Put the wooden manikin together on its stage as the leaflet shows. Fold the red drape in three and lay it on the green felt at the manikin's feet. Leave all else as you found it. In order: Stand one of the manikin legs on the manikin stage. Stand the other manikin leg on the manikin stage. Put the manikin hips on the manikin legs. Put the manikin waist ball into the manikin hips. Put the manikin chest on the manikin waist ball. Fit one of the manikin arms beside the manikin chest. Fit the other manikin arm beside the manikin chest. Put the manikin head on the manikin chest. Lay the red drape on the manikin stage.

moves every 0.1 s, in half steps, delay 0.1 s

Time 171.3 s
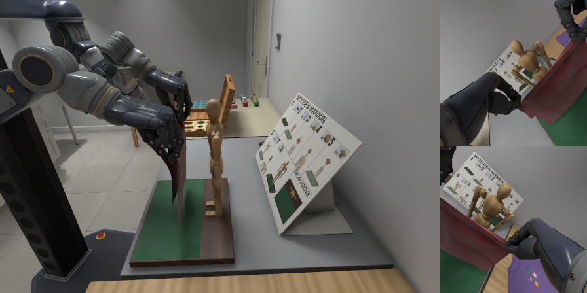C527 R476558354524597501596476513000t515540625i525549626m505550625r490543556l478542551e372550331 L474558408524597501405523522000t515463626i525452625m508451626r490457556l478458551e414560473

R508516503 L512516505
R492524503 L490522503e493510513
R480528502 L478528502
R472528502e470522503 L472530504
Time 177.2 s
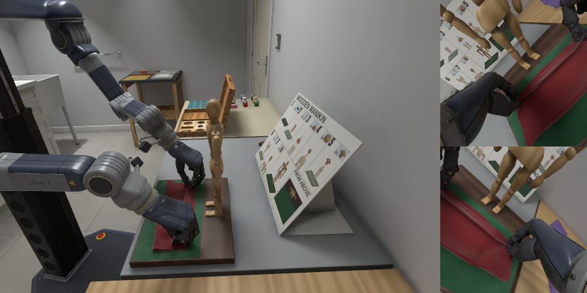C527 R473614353500600500599500513014t515532625i524559627m506564626r490541561l479540555e370561341 L474614407500600500402500521016t515468624i525438627m508437626r490459561l479460556e403570478

R498498504i499515496m500504499r500500502l500500502 Lt500508500m499494499r500500502l500500502
Rt500498500i500506499m500501500r500500502 Lt500502500m500497500
Ri500499500r500500501 Lt500499500r500500502l500500502
Rt500503500i500502501l501499502 Lr500500502
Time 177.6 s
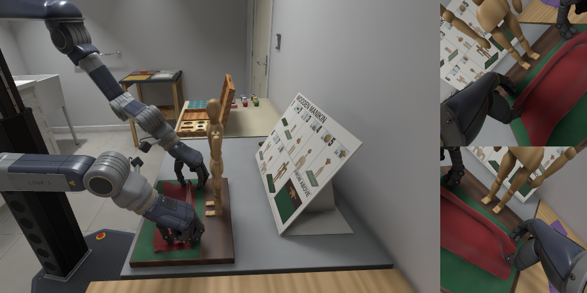C527 R473614353501600500599499513036t515522624i523574624m506572625r490540566l478540557e370561341 L474614407500600500402500521036t515479624i524429625m506428625r490459564l478461558e403570478

R498498502500500502500t500509499i500500501m500497500r500500499l501499501
Rt501515497i500498500m500494498r500500497l501500498 Lr500501501
R498496502t501516496i500494499m500493498 L498496502
R498490502t501509498r500500497 L498490502
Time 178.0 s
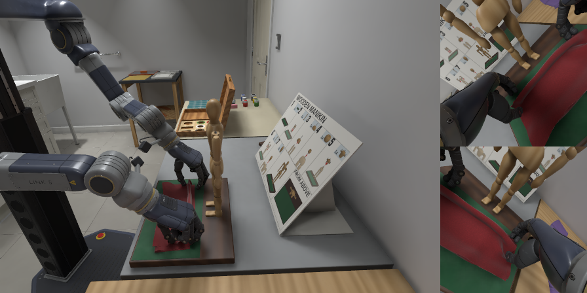C527 R473614353500600500599500513023t516532623i524573625m506568624r490540564l479540557e370561341 L474614407500600500402500521035t515478624i524428625m507428625r490460566l478460559e403570478

R498480500t499487503i500500501m500505502r500500502l500499502 L498480502
R498466500r500500502 L498466502
R496452502 L496454502
R484446503r500500501l500500502 L486446501
